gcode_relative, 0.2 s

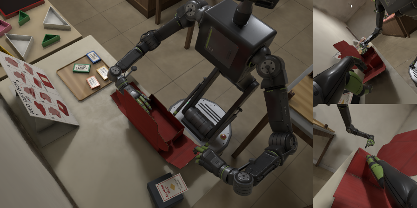R 451 -116 4, -6 57 -82, 8 82 57, 28, tips 49 106 74, 26 143 97, 4 153 102, -18 145 97, -40 122 85. L 450 289 122, 2 -40 -92, -1 92 -40, 50, tips 15 -16 124, 23 -80 125, 7 -81 125, -10 -40 66, -21 -39 59. Base. Camera 881 418 1171, -37 -37 -85, -76 65 5

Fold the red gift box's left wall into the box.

T1 G91 G1 X0.0 Y0.0 Z0.0 A0.0 B0.0 C0.0 S29.3
T1 M100 (little) 0.0 1.2 -0.1
T2 G91 G1 X-1.2 Y12.5 Z-7.5 A-1.4 B0.0 C0.0 S46.5
T2 M100 (thumb) -0.1 1.4 -0.3
